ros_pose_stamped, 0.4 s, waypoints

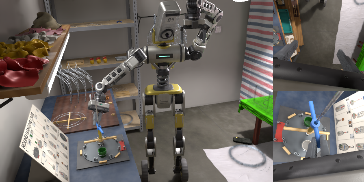R 595 -423 151, 66 -11 -75, 40 -78 47, 10. L 379 136 531, 0 0 -100, 0 100 0, 110. Base. Camera 1695 -151 791, -92 -3 -38, -1 100 -6
right_pose: {position: {x: 0.5946, y: -0.4227, z: 0.1513}, orientation: {x: 0.890, y: 0.286, z: 0.317, w: 0.163}}
right_gripper: {position: 0.0104}
left_pose: {position: {x: 0.3791, y: 0.1357, z: 0.5313}, orientation: {x: 0.000, y: -1.000, z: 0.000, w: 0.000}}
left_gripper: {position: 0.1100}
base: {forward: 0.0000, left: 0.0000, turn_left: 0.000}

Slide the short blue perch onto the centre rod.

right_pose: {position: {x: 0.5901, y: -0.4113, z: 0.1504}, orientation: {x: 0.919, y: 0.174, z: 0.294, w: 0.200}}
right_gripper: {position: 0.0000}
base: {forward: -0.0001, left: 0.0001, turn_left: 0.000}
